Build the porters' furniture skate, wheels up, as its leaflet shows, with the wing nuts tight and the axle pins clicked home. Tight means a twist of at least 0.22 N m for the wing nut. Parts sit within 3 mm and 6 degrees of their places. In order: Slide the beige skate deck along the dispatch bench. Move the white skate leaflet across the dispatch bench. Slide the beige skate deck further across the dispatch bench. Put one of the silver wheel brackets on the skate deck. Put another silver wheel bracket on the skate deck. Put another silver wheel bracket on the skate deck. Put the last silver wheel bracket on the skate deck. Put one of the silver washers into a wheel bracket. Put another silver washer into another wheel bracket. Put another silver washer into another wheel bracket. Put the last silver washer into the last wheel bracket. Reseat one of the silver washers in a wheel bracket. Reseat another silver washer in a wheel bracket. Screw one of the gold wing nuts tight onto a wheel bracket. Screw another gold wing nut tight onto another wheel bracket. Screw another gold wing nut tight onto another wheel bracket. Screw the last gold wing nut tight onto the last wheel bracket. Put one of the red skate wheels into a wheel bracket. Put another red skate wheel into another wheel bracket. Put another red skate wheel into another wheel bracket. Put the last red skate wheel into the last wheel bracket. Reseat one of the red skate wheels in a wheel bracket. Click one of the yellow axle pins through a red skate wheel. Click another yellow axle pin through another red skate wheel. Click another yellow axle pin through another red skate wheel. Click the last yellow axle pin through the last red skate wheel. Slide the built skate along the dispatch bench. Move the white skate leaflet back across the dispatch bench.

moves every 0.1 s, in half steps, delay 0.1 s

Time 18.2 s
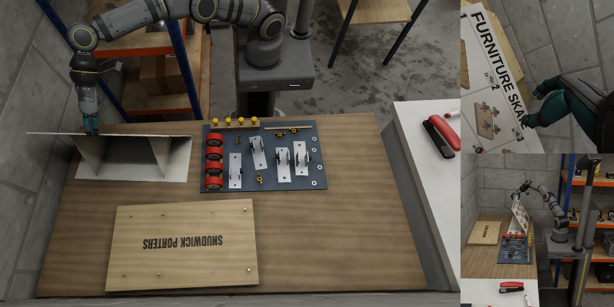C564 R398649345468593485517490402040t513513605i520565606m505565605e470617421

R485544494t500505500i500494500m500494500
R483546493t500505500i500494500m500495500
R485544494t500505500i500494500m500494500
R489532494500498500500t500505500i500494500m500494500
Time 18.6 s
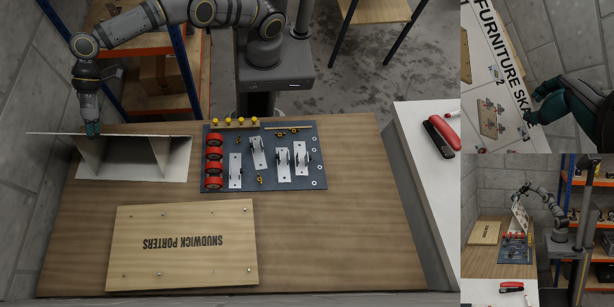C564 R396654345468593485517490402029t513518605i520559606m505559606e468620420

Rt500506500i500494500m500494500
Rt500506500i500494500m500494500
Rt500506500i500494500m500494500
Rt500506500i500494500m500494500
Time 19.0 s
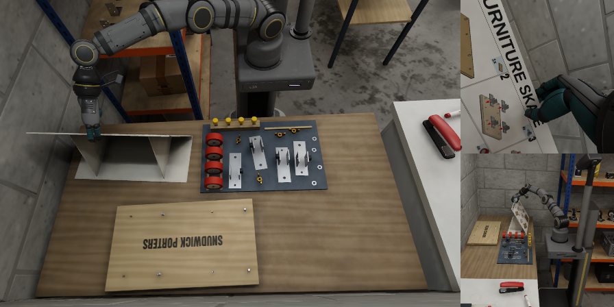C564 R394658344468594485518490402013t513525605i520551606m505551606e467623419

Rt500506500i500493500m500494500
R500500500t500506499i500499499m500494499
Rt500505498i499495498m500498499
Rt501511496i498492497m500498498
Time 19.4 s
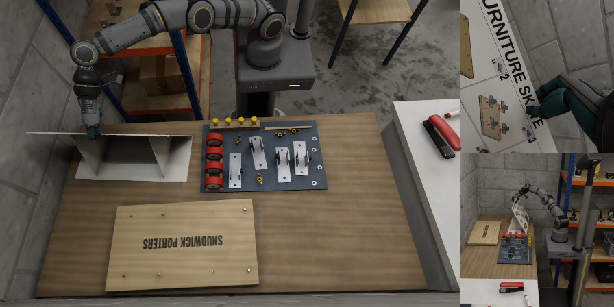C564 R394658344468594485518490402006t513529605i520549607m506545606e467623419

Rt501515494i498490496m499495496
Rt501516494m499494496
Rt501515495
hold
Ri499493498
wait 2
R502492514501504503500
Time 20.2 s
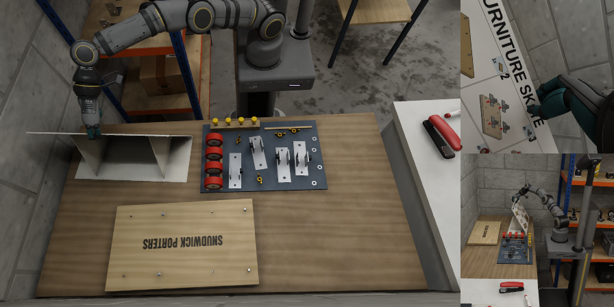C564 R394659344468594485517491402003t513531604i520547606m505544604e467623419

R503484533504508505500
R504478549508512506500
R506476557509512505500
R505478559509512505500
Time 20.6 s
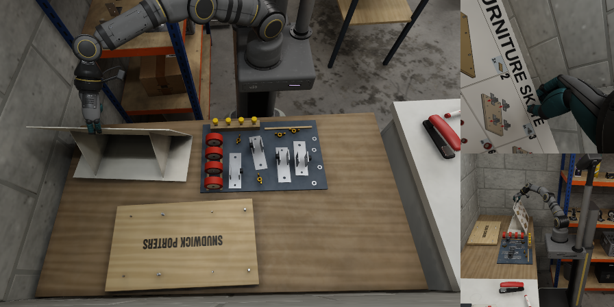C564 R395656349465593489513493401001t513531604i520545605m505545604e469617422

R505480559509514505500
R505482559510514503500
R505482559510514503500
R504484561510514503500
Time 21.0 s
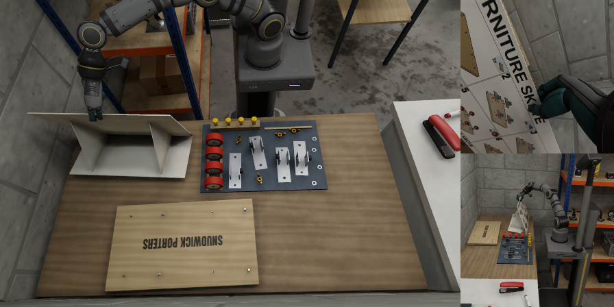C564 R395653358463593496506498400000t512533604i520544605m505545604e474608427

R505484559510514503500
R504474552510512503500
R505460543508510502500
R503442524t503512495i498493497m500493497
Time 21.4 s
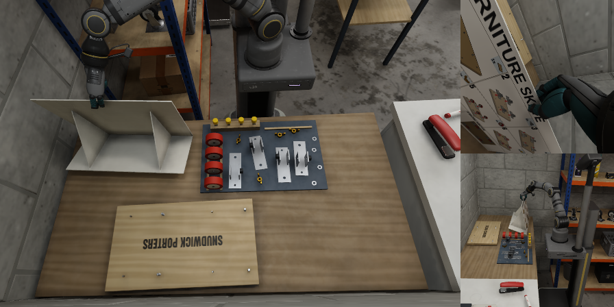C564 R396651367461592503500503400000t512533604i520544605m505545604e478603431

R502428513
R503420504
R503420499
R509420496m499495498
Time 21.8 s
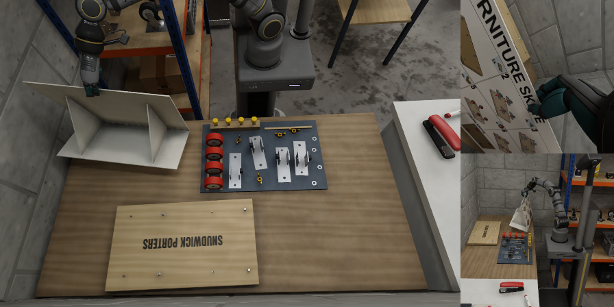C564 R396641370461592505498504400000t513533604i520544605m506544604e480601431

R518426491503502499500
R543446482
R567466472504502500500
R586484466507502499500
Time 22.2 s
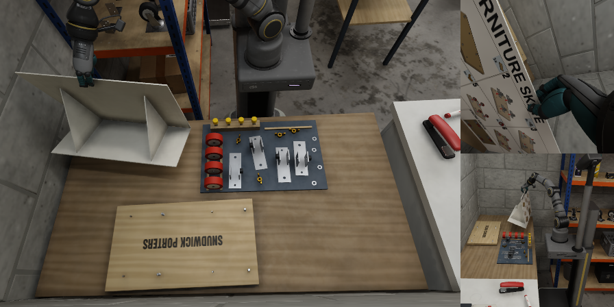C564 R400630368461592506497506400000t513533604i520544605m506544604e483599430

R595492461509502500500
R599496462
R599498462507502499500
R600498464504500500500
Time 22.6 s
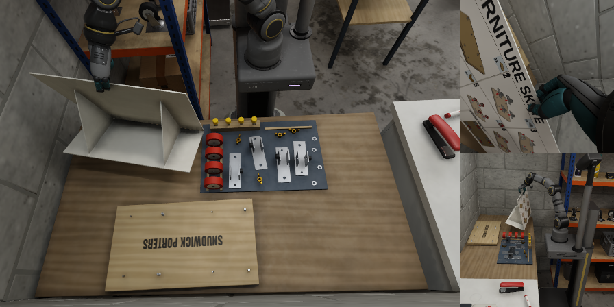C564 R413630363461592510496509400000t514533604i520544605m506544604e490595430

R598498463
R598498463
R598498463
R598498463
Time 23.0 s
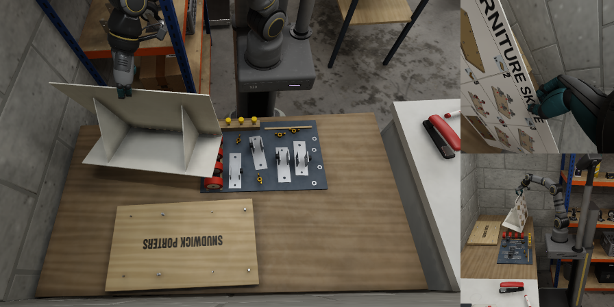C564 R429630356461591511496511401000t514533604i520544605m506544604e501590432

R599498462501498498500
R599498462
R599498462
R598496463500498500500
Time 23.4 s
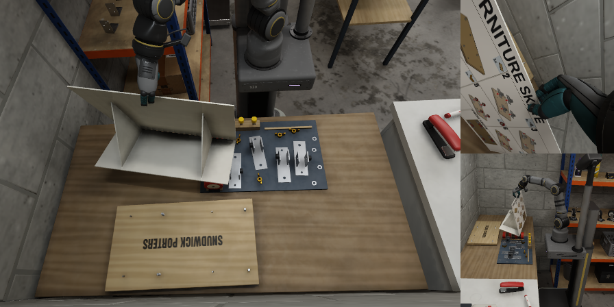C564 R442630351461592511496511401000t514533604i520544605m506544604e506588433

R598498463
R598498463t500513495i499494498
R593498465
R569498475
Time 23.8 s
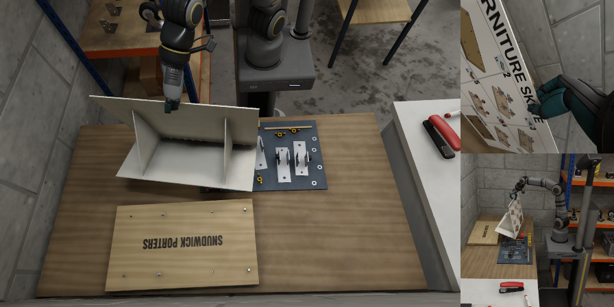C564 R459630345461592511497511401000t513533604i521544605m506544604e512587435

hold
R519498494
hold
hold
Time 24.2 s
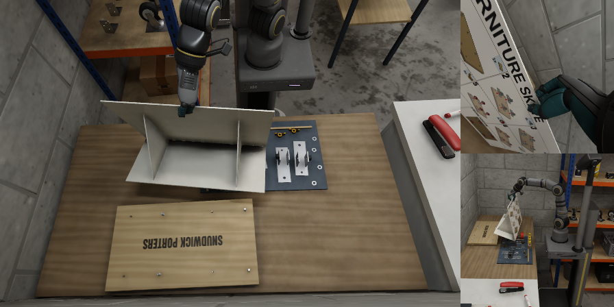C564 R464630343461592511497511401000t513533604i521544605m506544605e513586435

R501498498
R504498497
R527498487500498500500
R555498477
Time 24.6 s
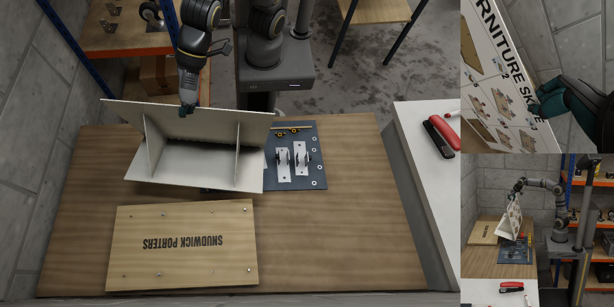C564 R464630343461592511497511401000t513533604i521544605m506544604e513586435

R579498469
R593498465
R598498463
R598498463500498500500
